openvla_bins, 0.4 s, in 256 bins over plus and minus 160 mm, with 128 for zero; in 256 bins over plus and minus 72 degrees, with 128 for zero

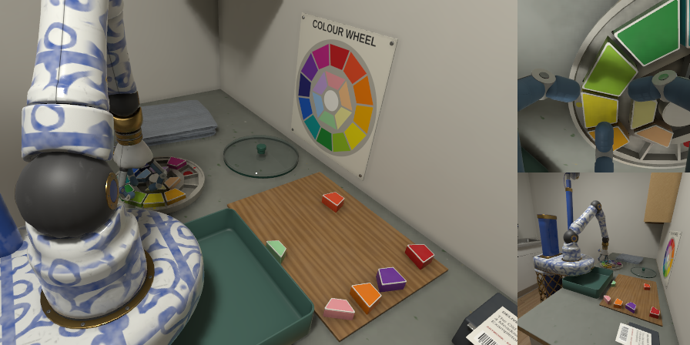R -311 48 909, -3 84 54, 37 -49 79, 46, tips 0 -31 132, 27 16 133, -26 16 133. Base. Camera 614, 3 -83 -56

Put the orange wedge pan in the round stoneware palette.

204 132 91 129 139 135 85 128 128 128 128 128 128 128 128 128 128 128 128
